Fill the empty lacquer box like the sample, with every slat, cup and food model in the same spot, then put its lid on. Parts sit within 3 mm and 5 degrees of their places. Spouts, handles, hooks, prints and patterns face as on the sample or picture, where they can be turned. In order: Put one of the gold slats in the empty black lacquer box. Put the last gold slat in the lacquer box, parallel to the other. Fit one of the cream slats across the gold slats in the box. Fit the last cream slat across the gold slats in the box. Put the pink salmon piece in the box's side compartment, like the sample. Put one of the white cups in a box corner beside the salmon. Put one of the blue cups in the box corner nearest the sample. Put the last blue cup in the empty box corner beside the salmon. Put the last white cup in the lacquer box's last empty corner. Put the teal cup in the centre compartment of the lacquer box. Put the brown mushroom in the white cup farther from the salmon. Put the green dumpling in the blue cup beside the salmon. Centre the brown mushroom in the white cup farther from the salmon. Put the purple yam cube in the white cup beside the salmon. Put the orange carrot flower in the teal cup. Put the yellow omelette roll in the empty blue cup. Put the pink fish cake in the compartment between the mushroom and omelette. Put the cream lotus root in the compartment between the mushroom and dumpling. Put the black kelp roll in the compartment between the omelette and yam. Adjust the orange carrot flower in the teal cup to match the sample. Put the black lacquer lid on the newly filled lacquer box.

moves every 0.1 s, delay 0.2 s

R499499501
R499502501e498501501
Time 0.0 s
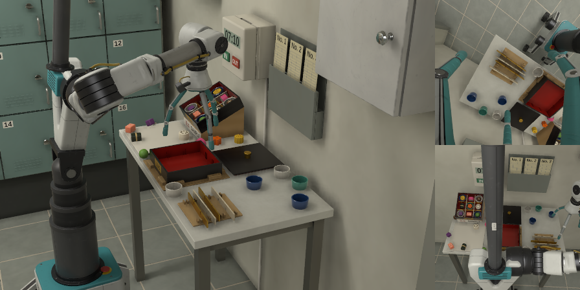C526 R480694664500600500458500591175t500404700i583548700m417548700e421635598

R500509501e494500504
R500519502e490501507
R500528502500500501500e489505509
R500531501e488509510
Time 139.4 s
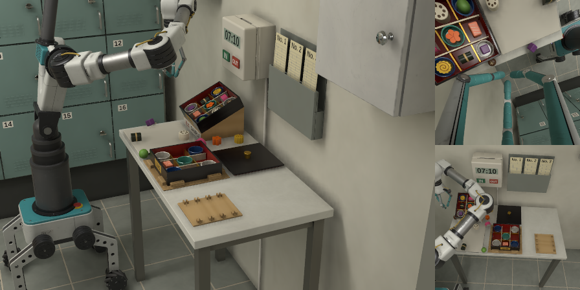C526 R450715865500600500414500551012t500487699i511506699m490506699e443665779

hold
hold
hold
hold
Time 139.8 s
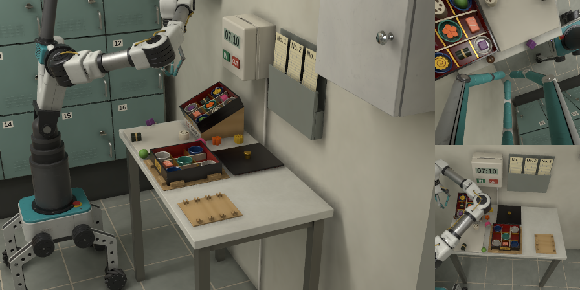C526 R450715866500600500414500551012t500487699i511506699m490506699e443665779

hold
R500498503
R504500503499499500500
R510512506497496500500
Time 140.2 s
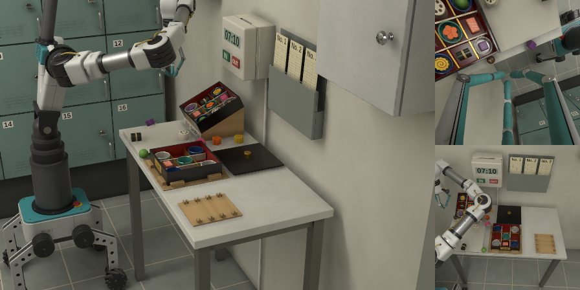C526 R450715865500600500414500551012t500487699i511506699m490506699e443665780

R515527509494491501500
R518543513490485502500e508509526
R521554515488480503500e508507533
R521559515486477503500
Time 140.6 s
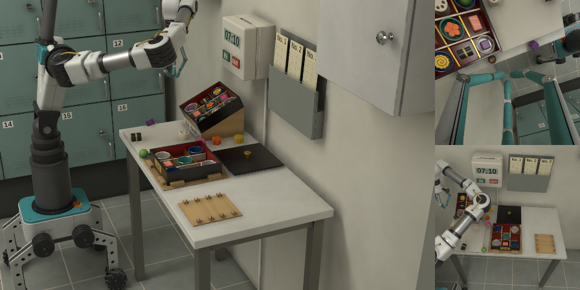C526 R452718867500600497412501548012t500487699i511506699m490506699e444666783

R521561514486477504500
R518559511487479504500
R515553508489482504500
R509541503493488503500
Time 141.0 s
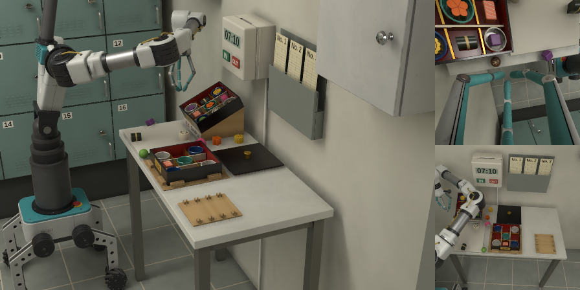C526 R459736870498598483404502526012t500487699i511506699m490506699e447669795

R504528500
R501516498
hold
hold
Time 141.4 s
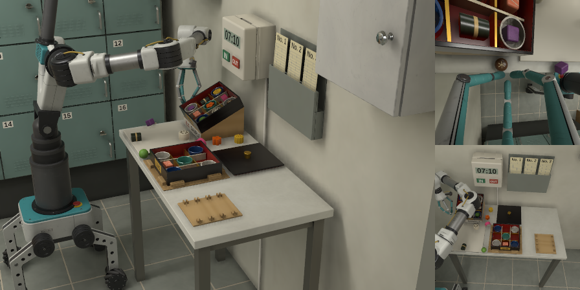C526 R464752871497596472401500510012t500487699i511506699m490506699e449676803

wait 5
R499498500
hold
hold
Rt500488500m499500500
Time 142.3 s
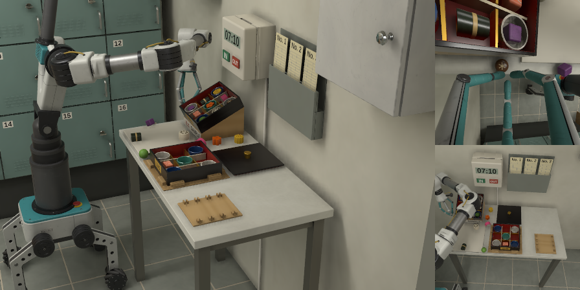C526 R464753871497596473401500510012t500487699i511506699m490506699e449677803

hold
Rt500487500
Rt500485500
Rt500485500
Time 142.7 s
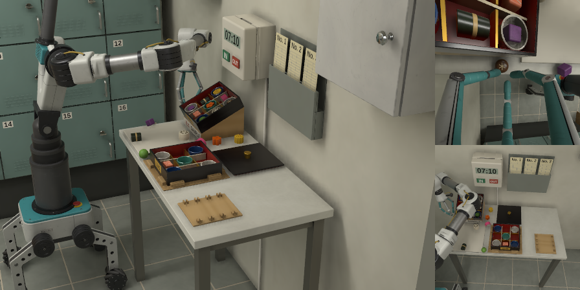C526 R464753871497596473401500510021t500474699i511506699m489506699e449677803

Rt500486500
hold
hold
hold
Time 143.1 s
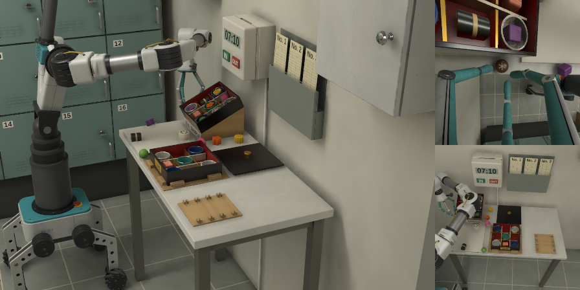C526 R464753871497596473401500510032t500457699i511506699m489506699e449677803

hold
R499502499
R499507497
R498516494
R498522492
R498523492499500500500
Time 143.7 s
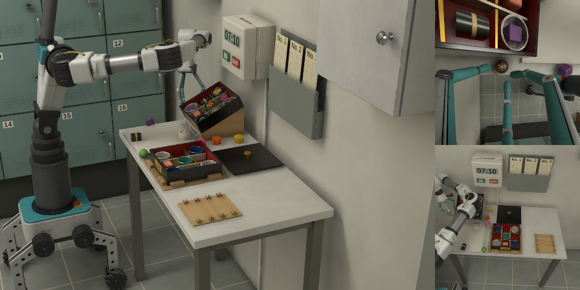C526 R464755870497596473401500510034t500456699i511506699m489506699e449678802

R498520493
R498516495
R499511496
R499506498
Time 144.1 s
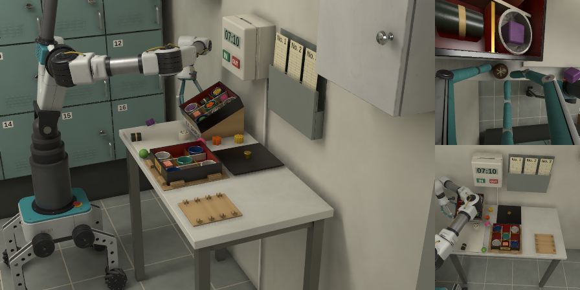C526 R464761868497596472401500510034t500456699i511506699m489506699e449680801

hold
hold
hold
Rt500507500i497498500m504498500
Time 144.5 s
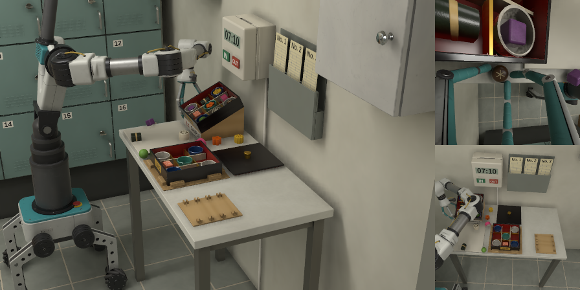C526 R464764867497596472401500510034t500456699i511506699m489506699e449682800

hold
Rt500506500
Rt500506500i498499500
Rt500507499i496498500m503498500
Rt500508499m504497500
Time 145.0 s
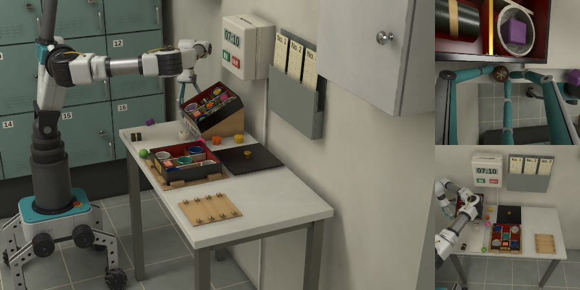C526 R464764867497596472401500510027t500461700i509505700m491505700e449682800

Rt500509499i496496500m504495500
Rt500508499i496494498m504494498
Rt500508499i496493498m502493498
hold
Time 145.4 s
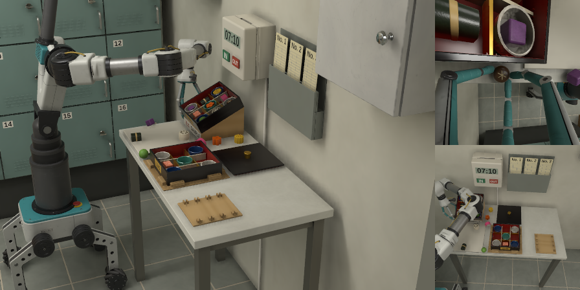C526 R464764867497596472401500510026t500463700i509506701m492506701e450682800

hold
R499494502
R499487504
R500472506
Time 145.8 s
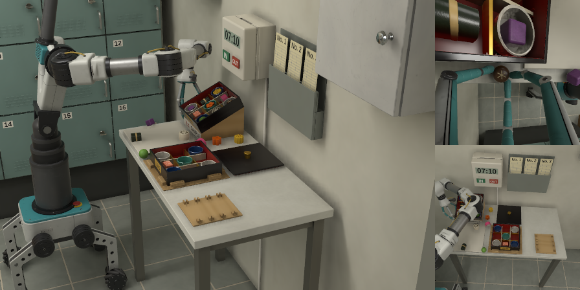C526 R463764867497596472401500510025t500463700i509506701m491505701e450682800

R500457508
R500442508e496471506
R499433506e492455505
R497427500e488445501
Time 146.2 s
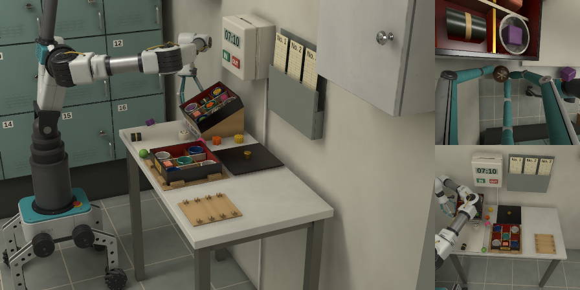C526 R464755869497596472401500510026t500463700i508505701m491505701e449679801

R495427492e484441494
R491436476e482447477
R488448459e480454462
R484465444e480467447
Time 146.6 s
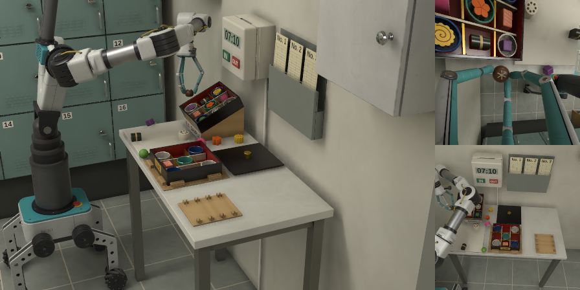C526 R463730867497596472401500510026t500463700i508505701m491505701e444658800

R481478435e481482437
R479490431e482497431
R480495430e481505431
R479497429
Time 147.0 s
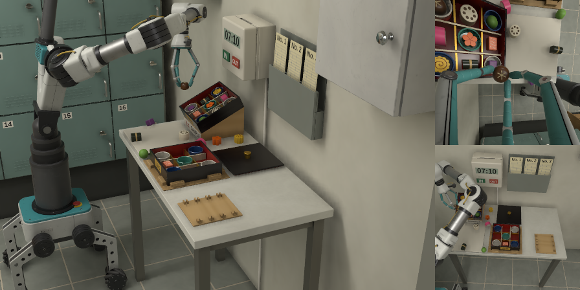C526 R459722851498596472401500510026t500463700i508505701m491505701e439650787

R479498429
R479503429
R480509431
R481521437
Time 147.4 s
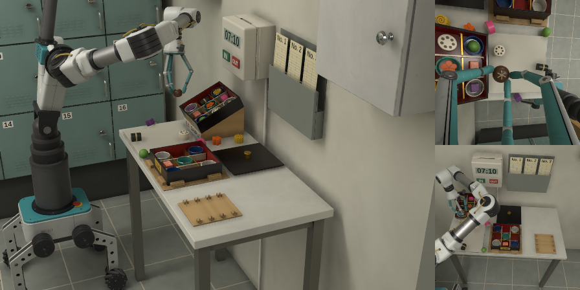C526 R453721828498596473401500510026t500463700i508505701m491505701e432652764

R483535445
R486550457e478535459
R489560468
R492563480
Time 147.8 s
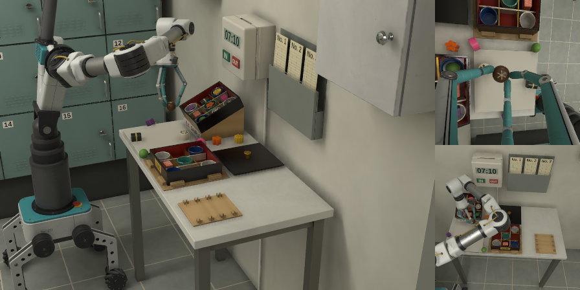C526 R447729808497596472401500510026t500463700i508505701m491505701e423662745

R495560489
R497548495
R498534498
R498519500
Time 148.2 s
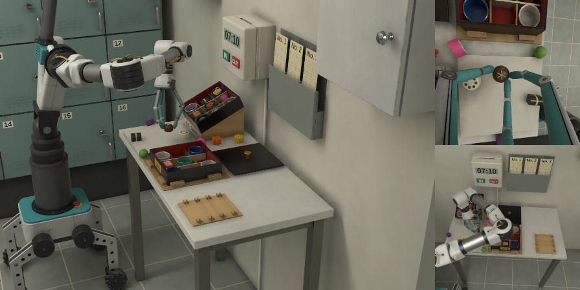C526 R445749801497596472401500510026t500463700i508505701m491505701e420671737

hold
R499502501
hold
hold
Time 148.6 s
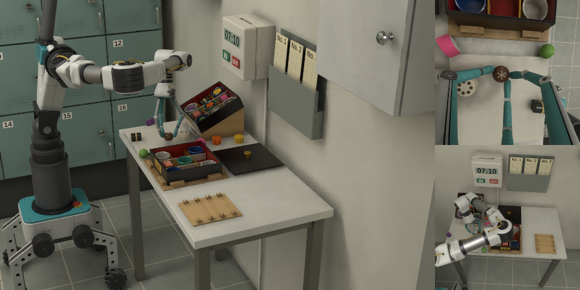C526 R445756800497596472401500510025t500463700i508505701m491505701e420675737

R499503501499500500500
R499508501498500500500
R499513501498500501500
R499514501498500501500
R499512501
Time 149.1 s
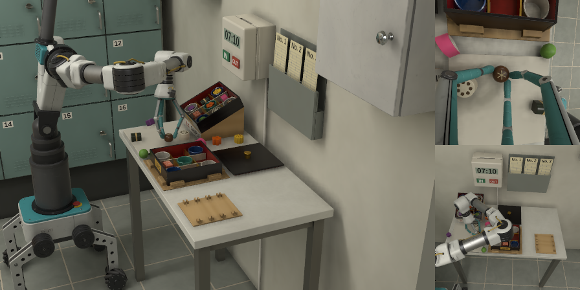C526 R445758800497595470401500510025t500463700i508505701m491505701e421675738

R499508501499500500500
R499504501
hold
hold
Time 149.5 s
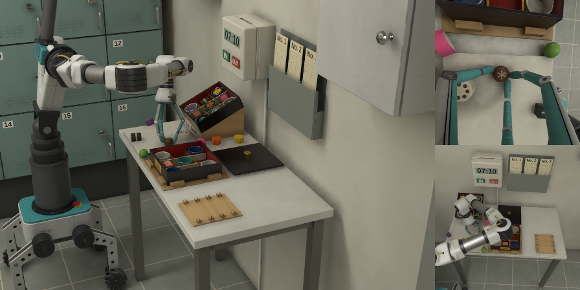C526 R445761800496595469401499510025t500462700i509505701m491505701e422675739

Rt500493500i503501499m497502499
hold
Rt500491500i503501499
Rt500495500i502501499m498501500
Rt500499500i501501500m499500500
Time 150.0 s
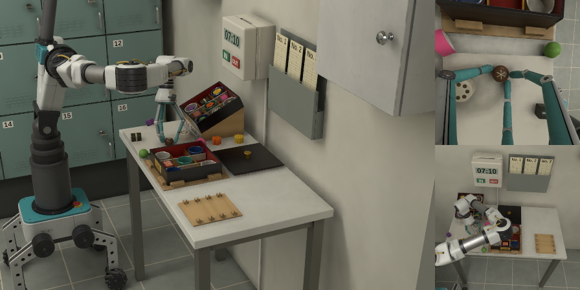C526 R445762800496595469401499510033t500456700i511506700m489506699e423676739

Rt500502500
Ri499500500m501500500
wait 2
R499495501
R499491501
R499486502
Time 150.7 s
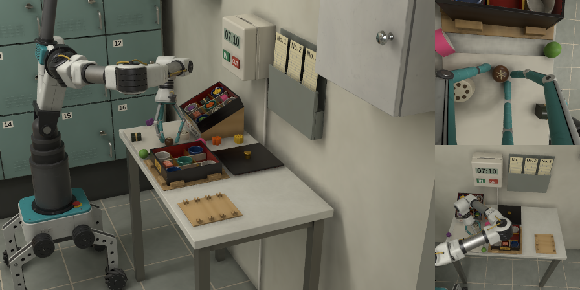C526 R445762800496595469401499510035t500455700i511507699m489507699e422675739

R499481503
R501475501505500499500
R503469499511500499500
R506467494520499498500
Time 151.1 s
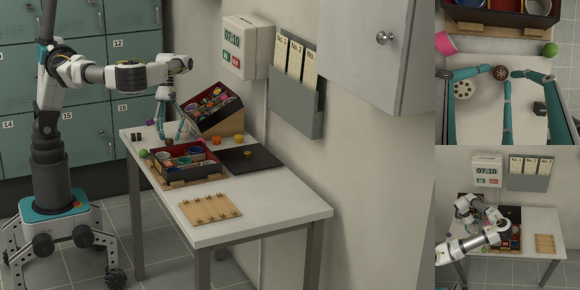C526 R445758801496595469401499510035t500455700i511507699m489507699e422675739

R508469490526499497500
R508480490523499497500
R506491493515500498500
R503498498507500499500
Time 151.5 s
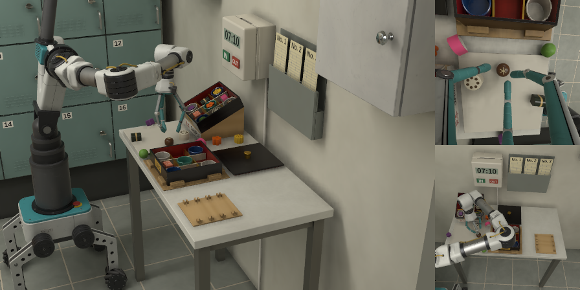C526 R447748800498600490400499509035t500455700i511507699m489507699e408681726

hold
hold
hold
Rt500514500i511506500m488506500
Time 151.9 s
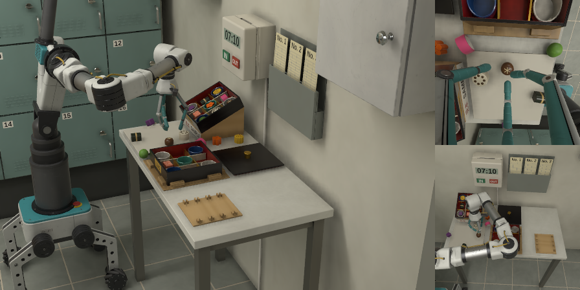C526 R449747800500600500400500509035t500455700i511507699m489507699e405684723

Rt500516500m489506500
Ri511506500m489506500
hold
R499499500i503502500
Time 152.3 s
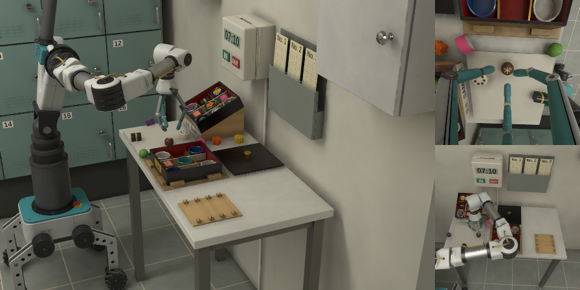C526 R449748800500600500400500509039t500467700i520511699m480511699e405684723

hold
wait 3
R499503501m499501500
R499508501
R499517501
